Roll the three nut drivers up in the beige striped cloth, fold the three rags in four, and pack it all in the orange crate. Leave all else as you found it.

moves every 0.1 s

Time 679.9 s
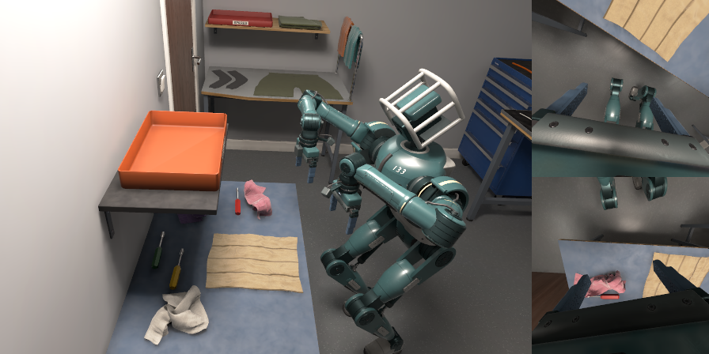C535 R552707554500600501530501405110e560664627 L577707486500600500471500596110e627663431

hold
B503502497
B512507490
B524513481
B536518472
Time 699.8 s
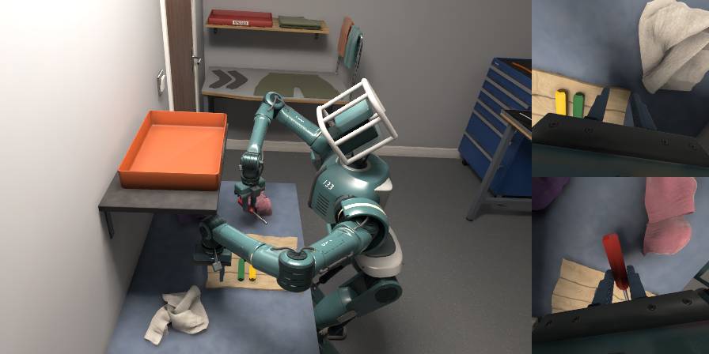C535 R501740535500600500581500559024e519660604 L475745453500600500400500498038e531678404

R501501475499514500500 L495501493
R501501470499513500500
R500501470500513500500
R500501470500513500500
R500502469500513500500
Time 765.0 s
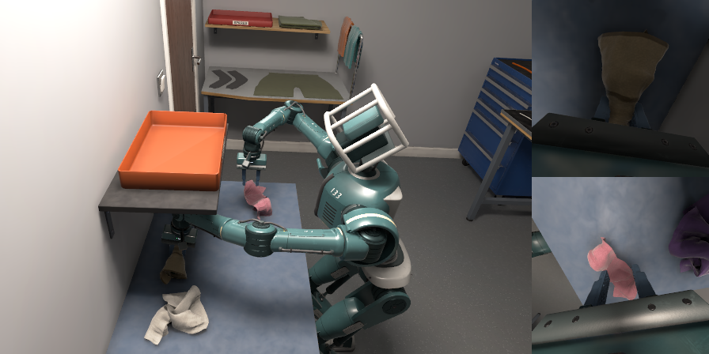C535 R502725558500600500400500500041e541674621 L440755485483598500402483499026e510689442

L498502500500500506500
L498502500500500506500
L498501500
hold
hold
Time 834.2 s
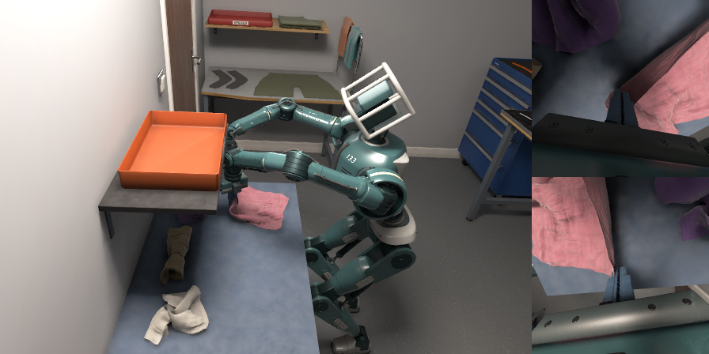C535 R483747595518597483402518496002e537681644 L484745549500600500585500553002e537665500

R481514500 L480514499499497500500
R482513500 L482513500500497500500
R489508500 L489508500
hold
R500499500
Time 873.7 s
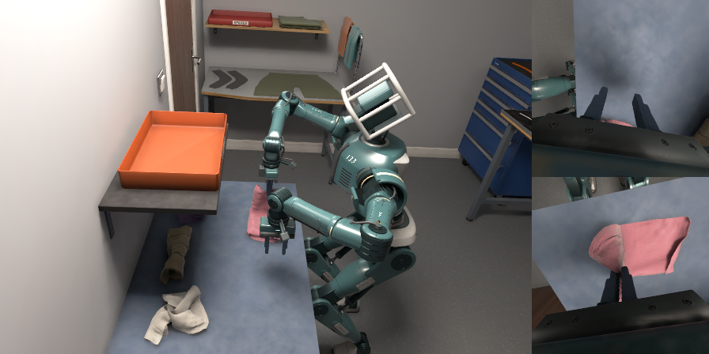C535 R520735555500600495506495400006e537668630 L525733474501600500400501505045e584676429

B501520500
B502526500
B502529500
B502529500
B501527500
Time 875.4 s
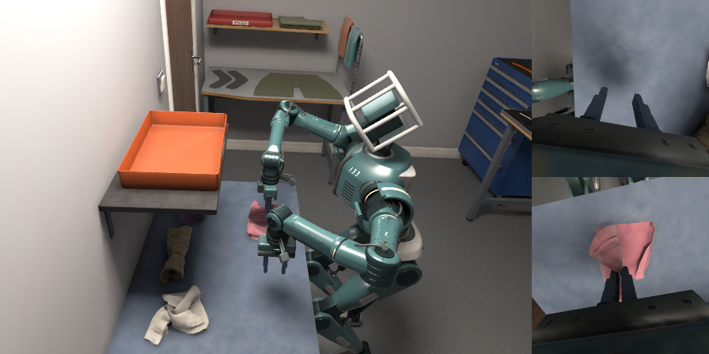C535 R519737532500600501507501400006e534669604 L524734454501600500400501505045e583676408

R499514487510499500500
R499513487509500501500
R499514487509500501490
R499515489509499500500
R499516492508499500500
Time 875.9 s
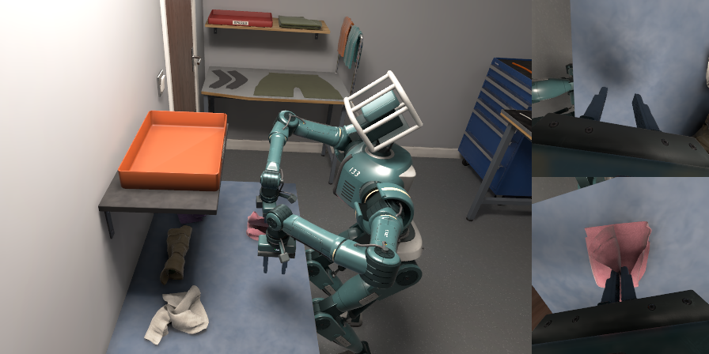C535 R518745525500598520508520402005e533672586 L524734454501600500400501505045e583676408

R499516493507500501500
R499516494507500501500
R499515494507500500500
R499515494507500500500
R500509496
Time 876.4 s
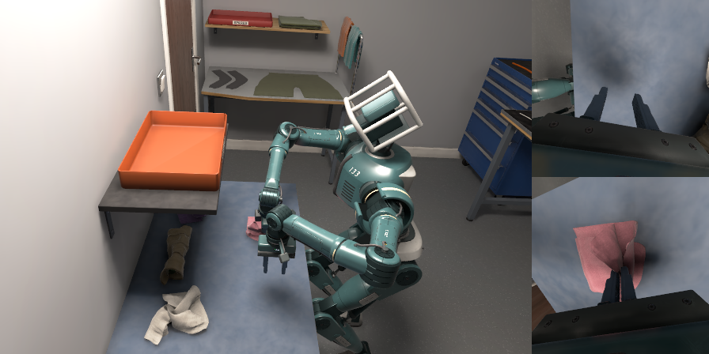C535 R518754522500594533508533406005e534678573 L524734454501600500400501505045e583676408

hold
hold
hold
R500500500501500500500
R500500500501500500519
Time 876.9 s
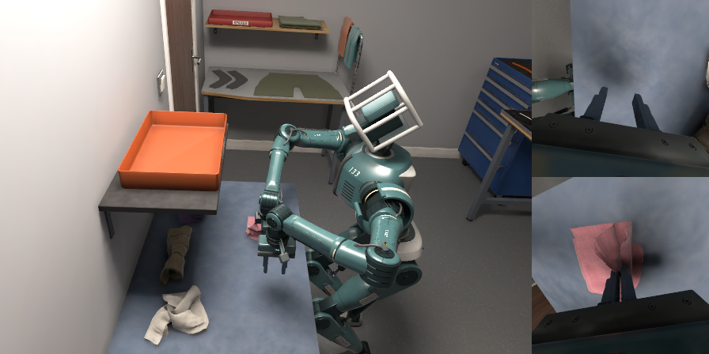C535 R518754521499594534508534406005e534678572 L524734454501600500400501505045e583676408

hold
hold
hold
hold
hold
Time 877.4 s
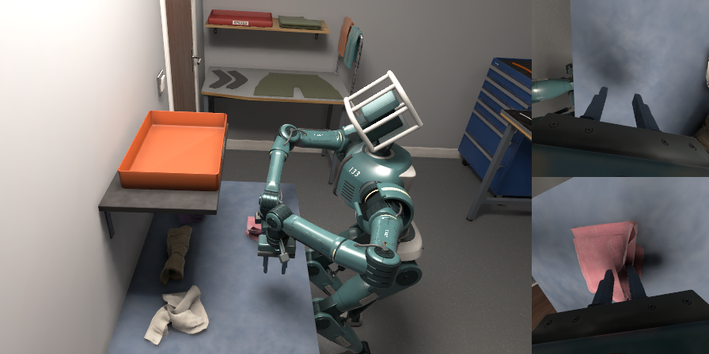C535 R518754521499594534508534406024e534679572 L524734454501600500400501505045e583676408

hold
hold
R500498497498500500500 L500499497
R500497494497500500500 L501499494
R500496493497500500500 L501498493
R500496493496500500500 L501498493
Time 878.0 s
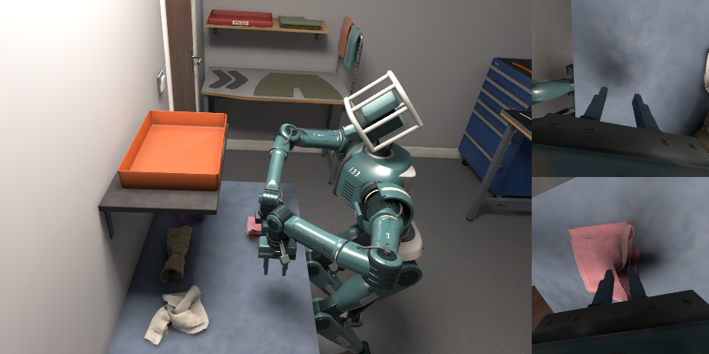C535 R518753519499595530508530405024e534678572 L524733452501600500400501505045e584677407

R500497492495500500500 L501498493
R500498491494500500500 L501498493
R500498490493500500500 L501498493
R499498489493500500500 L501499494
R500498490493500499500 L500499494
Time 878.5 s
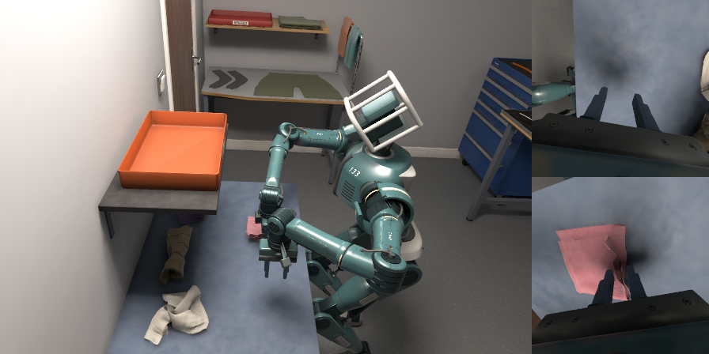C535 R518752514499598520508520402024e534678574 L525732448501600500400501505045e586679406

R500498490493500499500 L500498493
R500497487492500500500 L501498493
R500495484491500500500 L501498493
R500495483491500500500 L501498493
R500493485492500500500 L501498493
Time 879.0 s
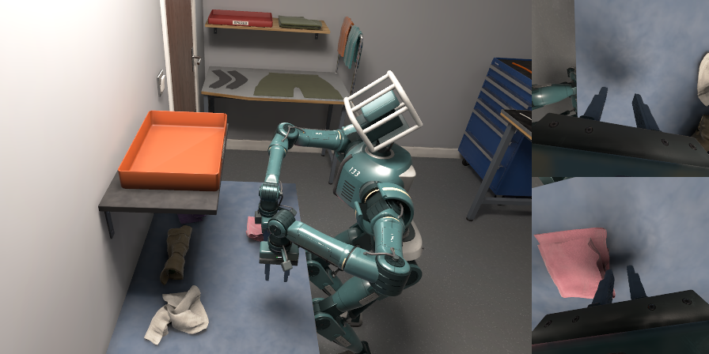C535 R518750506500600503508503400024e533679576 L525731444501600500400501505045e589680405

R502483492493500500500e500491507 L501499493
R503473499493500500500e500484514 L500499494
R503468503494500500500 L501498494
R504470503495500500500 L501498494
R503482501497500500500 L500499496
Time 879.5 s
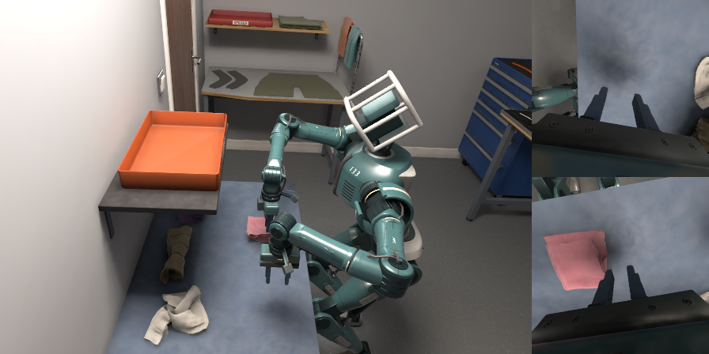C535 R519735505499600491508491401024e533672583 L525730441500600500400501505045e591681405

L500500498
hold
hold
R500500501
L500500501
R500500502 L500500502 B500501500
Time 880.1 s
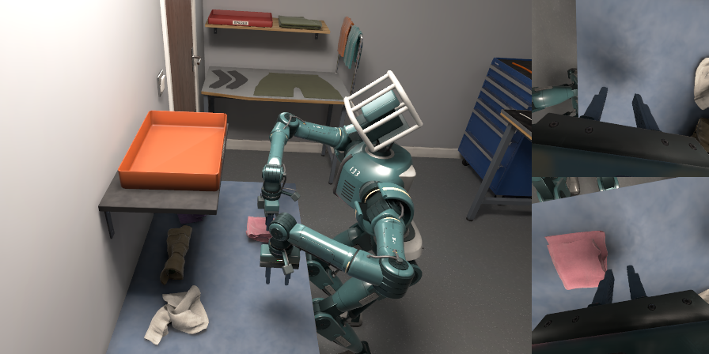C535 R519735506500600491508491401024e533672584 L525730440501600500400501505045e591681405

R501500502 L501500503 B501502500
R501500503 L501500503 B501503500
R500500504 L501500503 B501504500
R501500505 L501500505 B502505500
R502500505 L502500506 B502505500
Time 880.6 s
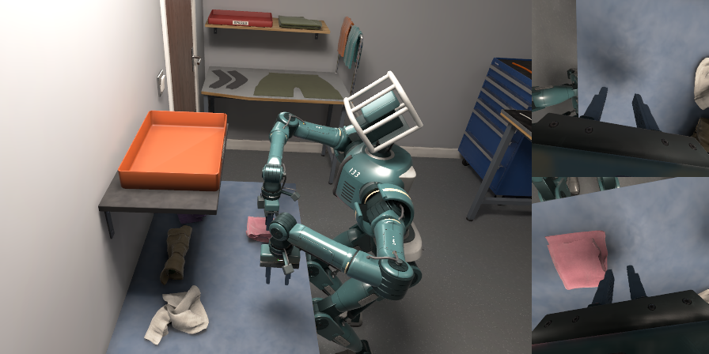C535 R519735506500600491508491401024e533671584 L525730441500600500400501505045e590681403

R502501506 L502500506 B502506500
R502500507 L502499507 B502507500
R502500508 L502500508 B502508500
R503500509 L502500509 B503508500
R503500510 L503500510 B503509500
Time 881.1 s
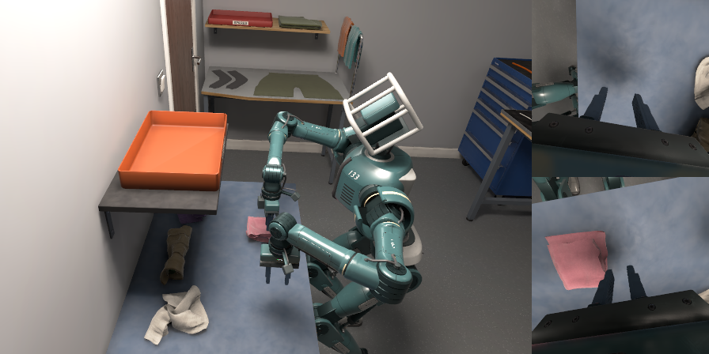C535 R520735506500600491508491401024e531671584 L525730441501600500400501505045e587680399

R502500510 L503500510 B503510500
R503500510 L503500511 B503511500
R504500511 L503500512 B504511500
R503500512 L503500512 B504511499
R503500513 L504500512 B504512499
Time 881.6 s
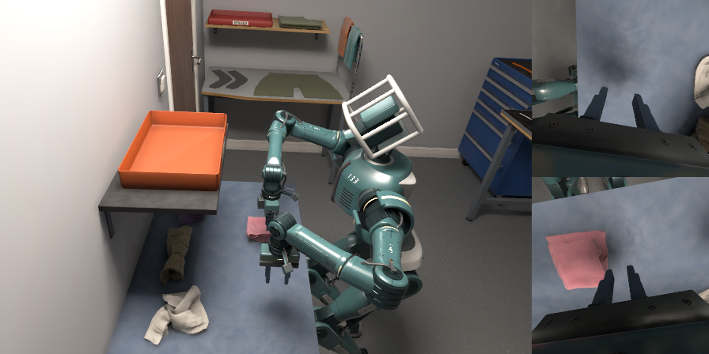C535 R519735506500600491508491401024e530670585 L525730441501600499400501505045e583679394

R504500513 L504500513e496493503 B504513500
R505500513 L504500514 B504514500
R504500514e503495515 L504500515 B505514500
R504500515 L504500515 B505514500
R504500515 L504500514 B505514500
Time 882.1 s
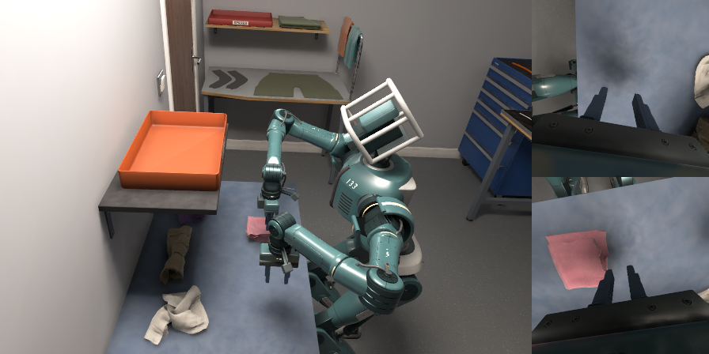C535 R519735506500600491508491401024e528669585 L525730441501600499400501505045e578675388

R505500515 L505500515 B505515500
R505500516 L505500516 B505515500
R505500516 L504500516 B505515500
R505500516 L505500516 B505516500
R505500516 L505500516 B505516500
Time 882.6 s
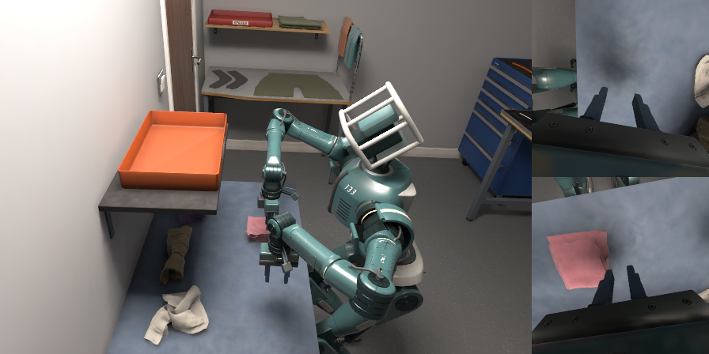C535 R519735507499600491508491401024e528668585 L525730441501600499400501505045e571673382

R505500516 L504500516 B505516499
R505500517 L505499518 B505516499
R505500517 L505500517 B505516500
R505500516 L505500516501500500500e492491507 B505516500
R505500516 L505500517 B505516500
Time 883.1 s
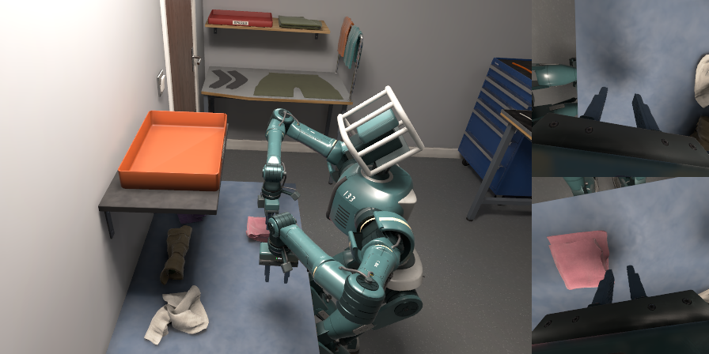C535 R519735507500600491508491401024e528669585 L525730442501600500400501505045e562669377

R505500516 L505500516 B505516500
R504500517 L505500516 B505516500
R504500516 L505500516 B505516500
R505500516 L504500516 B505516500
R505500515e509499514 L504500516 B505515500
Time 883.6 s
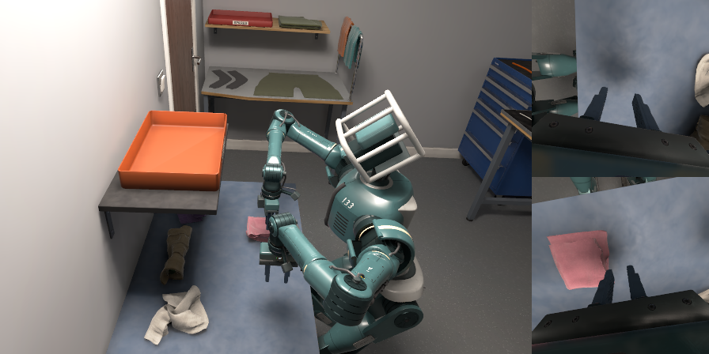C535 R519735507500600491508491401024e529670585 L525730442501600500400501505045e554665373

R505500515e509499514 L505500515 B505515500
R504500515e509501514 L505500515 B505514500
R504500514e509501514 L504500515 B505514499
R504500514 L504500514 B505514499
R504500514 L504500513 B504514500
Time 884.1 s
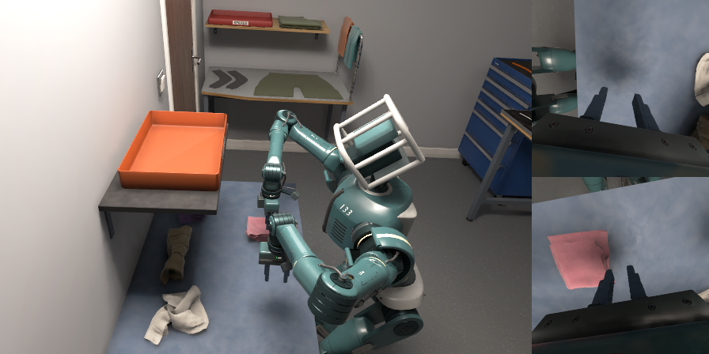C535 R519735507500600491508491401024e532670585 L525730442501600499400501505045e545662371

R504501513 L504500513 B504513500
R504500512 L504499513e493492511 B504512500
R503500512 L503500512e494492511 B504511500
R503500511 L503500511 B503511500
R503500511 L503500511 B503511500
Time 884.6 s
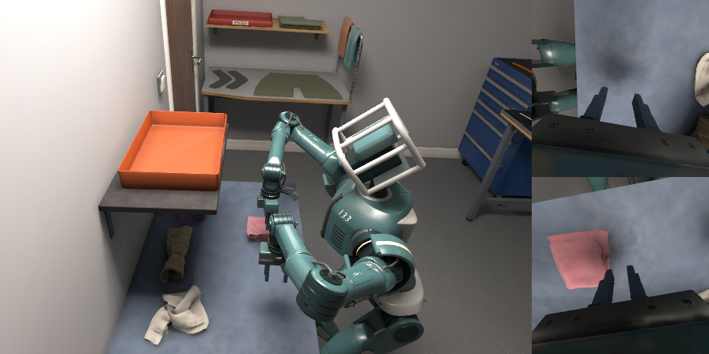C535 R519735507500600491508491401024e535671585 L525730442501600499400501505045e539658371

R504500510 L503500510 B503510500
R503500509 L503500509 B503509500
R502500508 L502500509 B503508500
R503500508 L502500508 B503507500
R502500507 L502500507 B502507500
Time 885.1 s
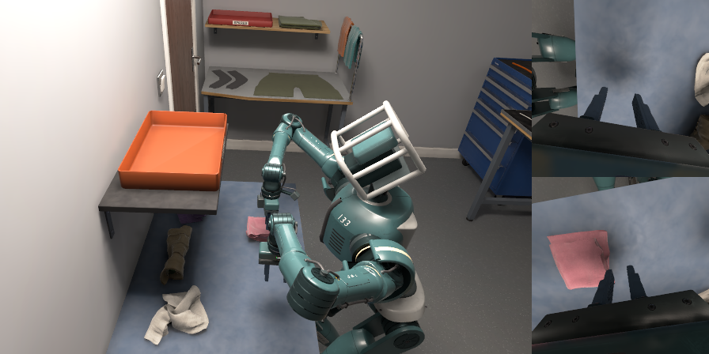C535 R519735507500600491508491401024e538673585 L525730442501600499400501505045e535657370

R502500506 L502500507 B502506500
R502500505 L502500505 B502505500
R501500505 L501500505 B502505500
R501500504 L501500504 B501504500
R501500502 L501500502 B501503500
